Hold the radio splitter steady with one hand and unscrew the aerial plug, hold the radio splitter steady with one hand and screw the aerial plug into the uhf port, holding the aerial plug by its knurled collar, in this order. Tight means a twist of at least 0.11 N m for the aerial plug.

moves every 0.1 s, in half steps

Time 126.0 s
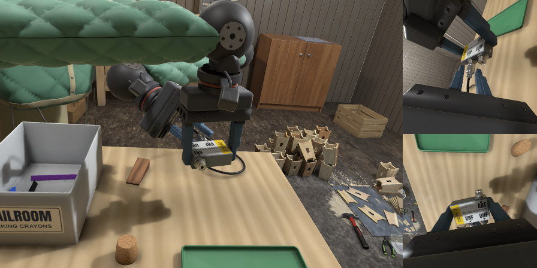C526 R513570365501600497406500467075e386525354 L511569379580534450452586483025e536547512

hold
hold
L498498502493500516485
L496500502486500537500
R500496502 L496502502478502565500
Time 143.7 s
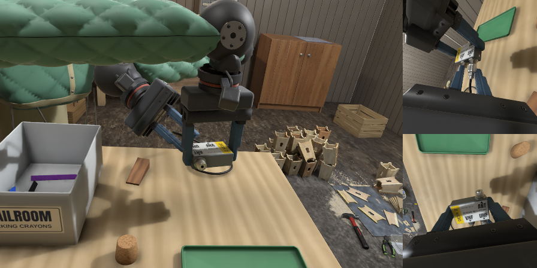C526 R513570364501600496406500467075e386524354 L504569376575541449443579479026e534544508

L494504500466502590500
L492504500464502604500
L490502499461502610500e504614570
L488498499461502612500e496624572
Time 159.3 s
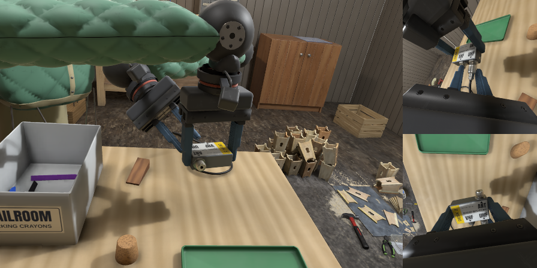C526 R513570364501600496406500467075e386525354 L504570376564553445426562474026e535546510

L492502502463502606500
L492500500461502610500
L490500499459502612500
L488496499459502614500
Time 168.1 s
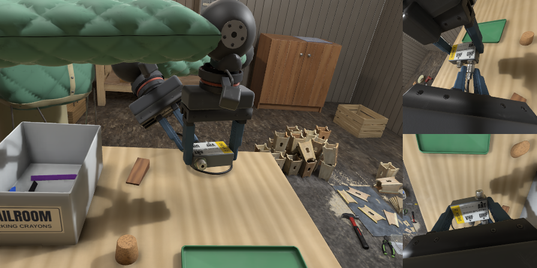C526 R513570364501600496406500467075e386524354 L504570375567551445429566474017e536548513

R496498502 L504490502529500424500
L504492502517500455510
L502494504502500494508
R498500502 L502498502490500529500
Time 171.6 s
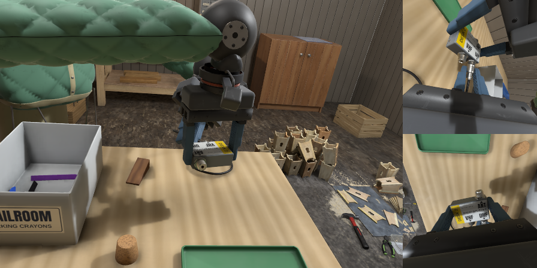C526 R513570365500600496406499466075e386524354 L501570374483552416428436475017e534586537

L502498502532500406500
L504498502534500398500
L506496502534500398500
L506494504536500398500
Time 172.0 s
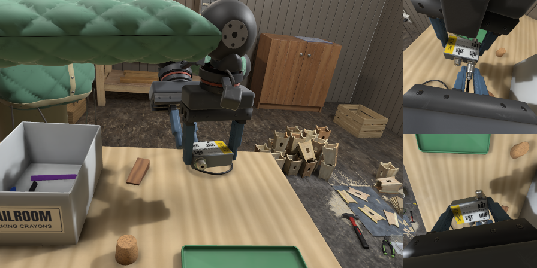C526 R513570364500600496406499466075e386524354 L503571375531567433406510467017e538562525

L506492504534500406500
L504492502529500418500e486438437
L504492504524500429500
R498500502 L502492504522500441500
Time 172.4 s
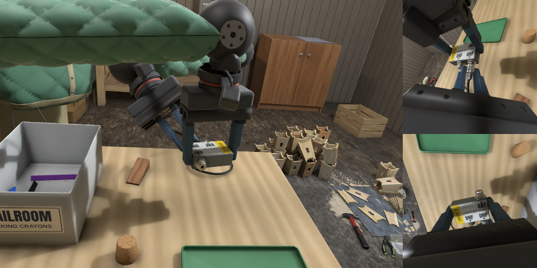C526 R513570364502600497406500467075e386525354 L504570375567551445429566475017e536546512

L502492504517498453500
L502492504512498465500
L502494502507498476500
L502494502505498484500
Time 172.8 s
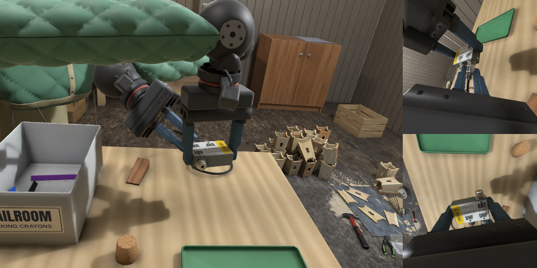C526 R513570364502600496406501467075e386525354 L504569375577538449447583481017e534539506

L502494502503500488500
L502494502502500492500
L502496502502498492500
L502496502500498492500
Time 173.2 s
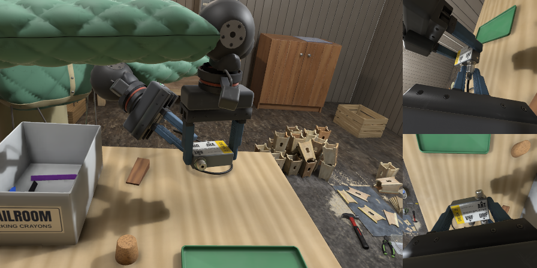C526 R513570364502600497406501467075e386525354 L504569375579535450452586483017e533537505

hold
L502496502500500498500
hold
hold
L500498502493500520510
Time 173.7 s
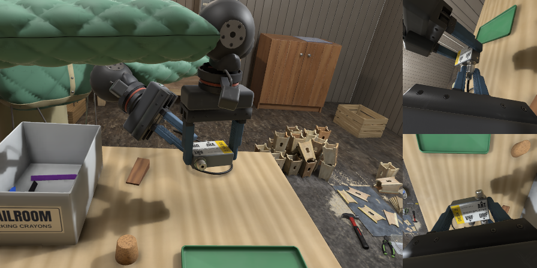C526 R513570364502600497406501467075e386525354 L504569375579535450451586483017e533537505

L500500502483500545508
L500502502474500573500
L494504500468500590500
R500494502 L492502500466500598500
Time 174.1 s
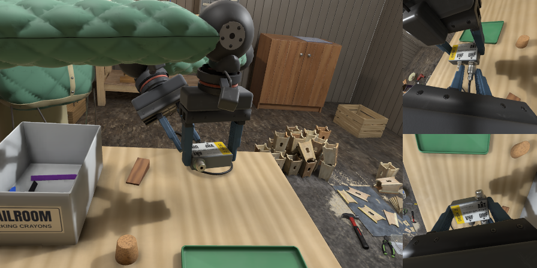C526 R513570364501600496406500467075e386525354 L504570375551562440414541470025e537549515

L490500499464502600500
L490498499462502604500
L492496500464502600500
L494496500471502580500
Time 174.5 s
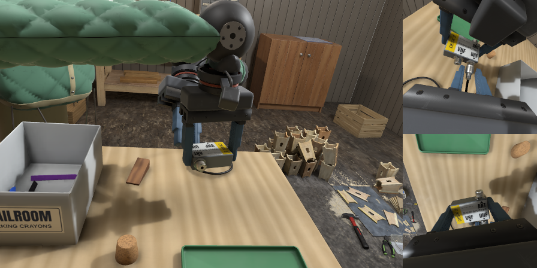C526 R513570364501600496406500467075e386525354 L502570375502564423411466469025e538570530

L494496500478500559483
R496494500 L494496500488500533500
hold
hold
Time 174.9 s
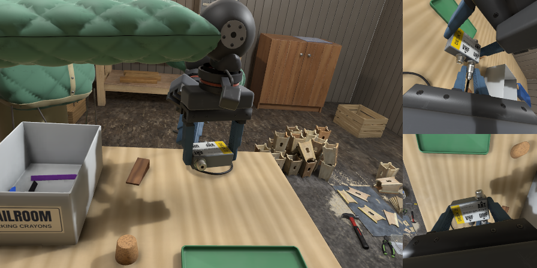C526 R513570364501600496406500466075e386525354 L502570375490557419420446472017e536578535

R498498502 L496498500500500496500
L498498500505500482500
L498498500512500465500
L500498500522500437500
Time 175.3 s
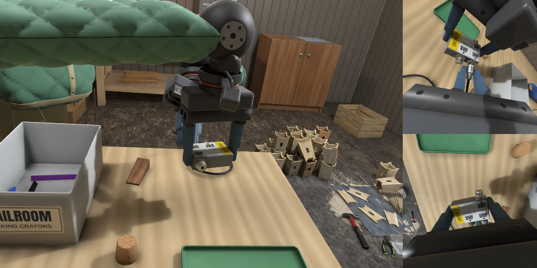C526 R513570364501600496406500466075e386525354 L502570375501563423412464469017e537574533

L502498502529500418500e504424440
L502496502527500423500
L502498502520500441500
L502498502512500463500
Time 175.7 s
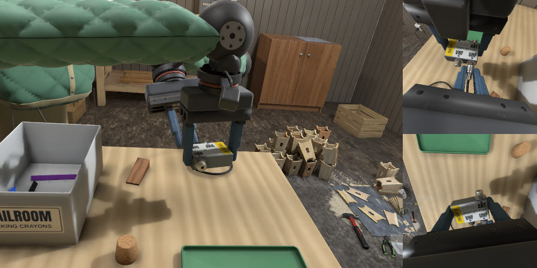C526 R513571364502600496406500466075e386525354 L503570375535566434407516467017e538559523

L502496502507500482500
hold
hold
hold
L498498502493500522510
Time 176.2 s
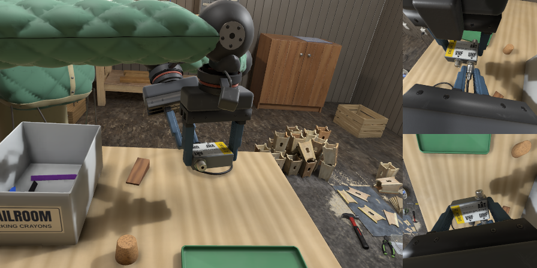C526 R513570364502600496406501467075e386525354 L503570375537566435408520468017e538557521

L496498500483500547508
L496498500476500567500
L494496500473500575500
L494496500476500573500
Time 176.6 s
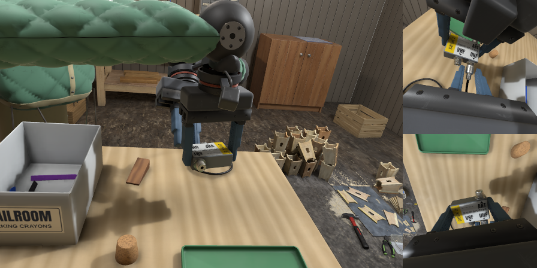C526 R513570364501600496406500467075e386525354 L502570374507565425409474469025e538570530

L494494500478500559483
L496496500488500533500
R498496502 L494496500495500514500
L494494500
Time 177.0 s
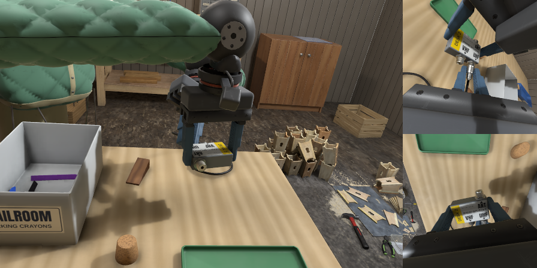C526 R513570364501600496406499466075e386525354 L502570374490557419420446472017e536578535

L494496500500500498500
L496498502505500482500
L498498502512500463500
L498498500522500437500
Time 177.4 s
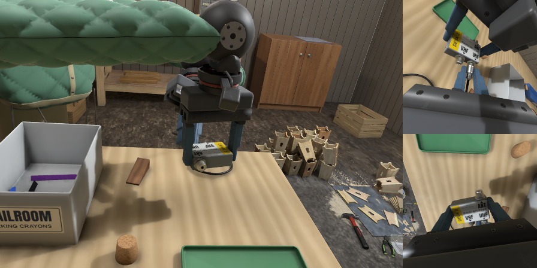C526 R513570365501600496406500466075e386525354 L502570375498562421414459470017e537574533

L500498502529500420500
L502496502527500421500
L504494502522500439500
L502496502514500463500
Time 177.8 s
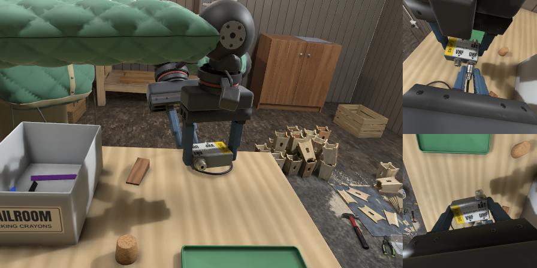C526 R513570364502600496406500466075e386525354 L503570375533567433406513467017e538558523

L502496502507500480500
R498496502
hold
hold
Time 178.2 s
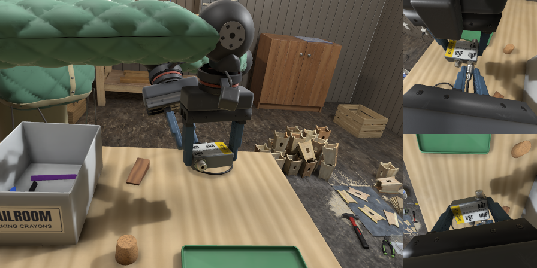C526 R513570364502600496406501467075e386525354 L503570375538566435408521468017e538556521

L500496502500500498513
hold
hold
hold
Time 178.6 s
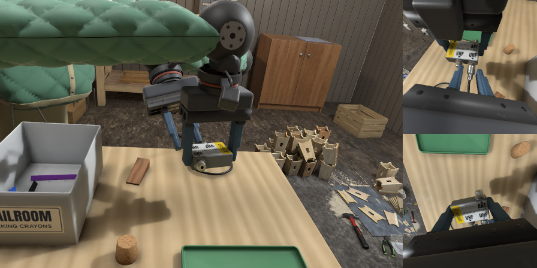C526 R513570364501600496406500467075e386525354 L503570375538566435408522468030e538556521

L496492506e496514496
L491486513e498510500
R498500502 L485476523
R500508502 L478462533
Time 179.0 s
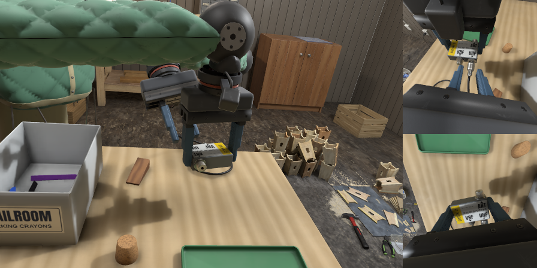C526 R513571364501600496406500466075e386525354 L501567378538566435408522468030e538556522

R504522502 L473456540
R506538504 L473454542
R508548504 L478460537
R508552504 L482470527
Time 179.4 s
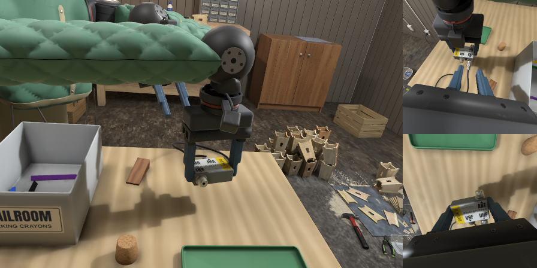C526 R515580365501600496406500467075e387529354 L496558387538566435408522468030e540551525

R508552504 L489482517
R508546504
R504536504
R500522502
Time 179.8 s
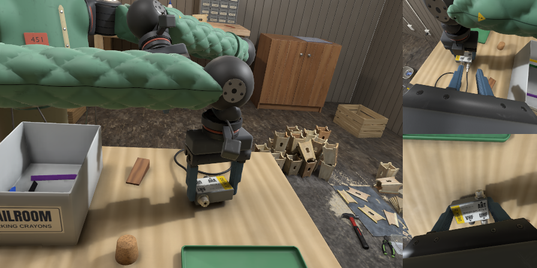C526 R516591365501600496406500466075e389534355 L496557388538566435408522468030e540550526

R498508500
R498504502
R498502502
hold
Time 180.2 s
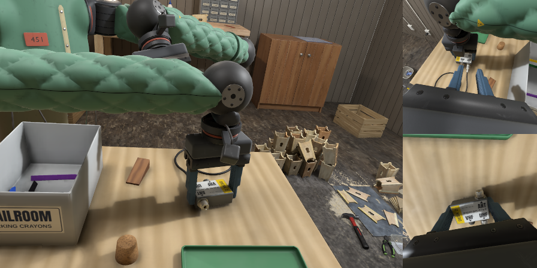C526 R516592366501600496406500466075e389536355 L495557388538566435408522468030e540550526

hold
hold
hold
hold
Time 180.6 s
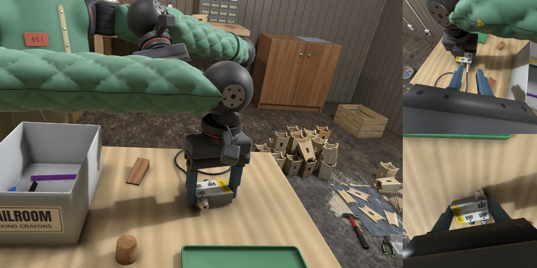C526 R516592366501600496406500466075e389536355 L495557388538566435408522468030e540550526

L500498502
hold
hold
hold
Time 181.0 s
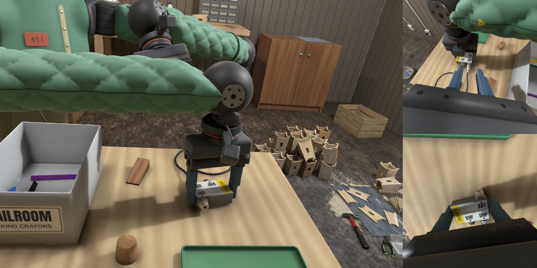C526 R516592366501600496406500467075e389536355 L496557388538566435408522468030e540550526

hold
R498498500500500500520
hold
hold
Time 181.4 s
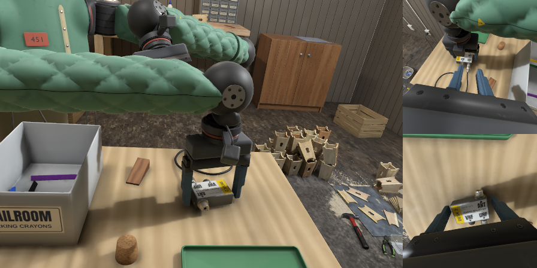C526 R516592365501600496406500467095e389536355 L496557388538566435408522468030e540550526

hold
R498490502
R498476504
R498454504
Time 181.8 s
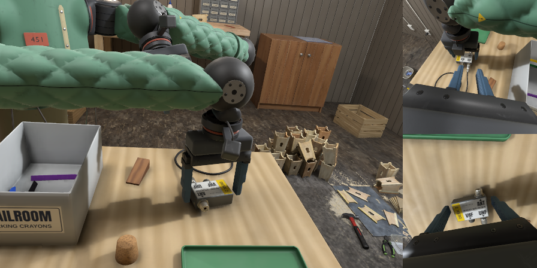C526 R516590366501600496406500467095e389535355 L496557388538566435408522468030e540550526

R498430504
R498412504
R496408504
R498418504
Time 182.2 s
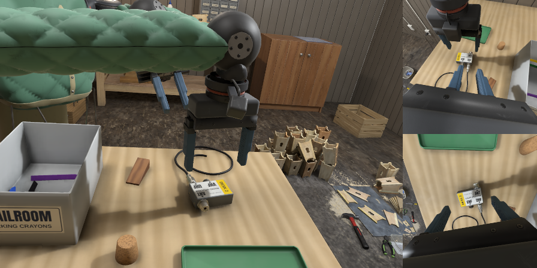C526 R516572366501600496406500467095e389527355 L496557388538566435408522468030e540550526

R498438504
R498458502
R498482502
R498494502
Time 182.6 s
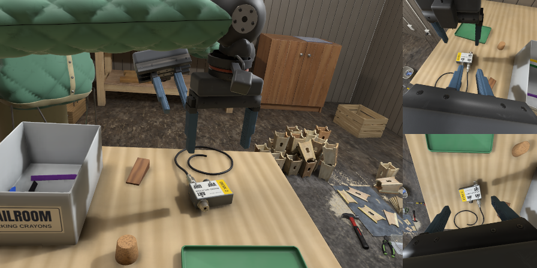C526 R516565366501600496406500467095e390523356 L496557388538566435408522468030e540550526

hold
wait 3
R498496500
hold
hold
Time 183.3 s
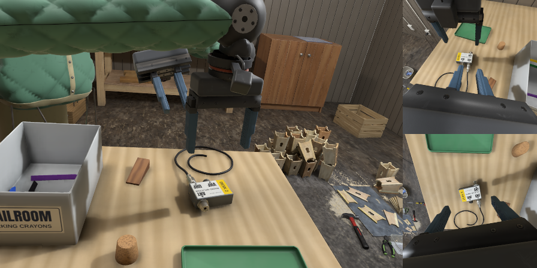C526 R516565366501600496406500467095e390522356 L496557388538566435408522468030e540550526

hold
hold
hold
hold
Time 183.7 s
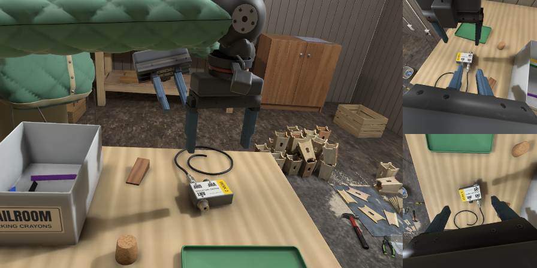C526 R516565366501600496406500467095e390522356 L496557388538566435408522468030e540550526

hold
hold
hold
hold
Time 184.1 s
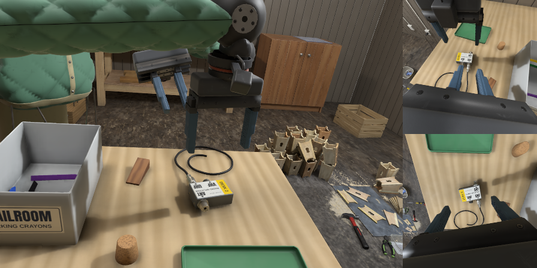C526 R516565366501600496406500467095e390522356 L496557388538566435408522468030e540550526

done
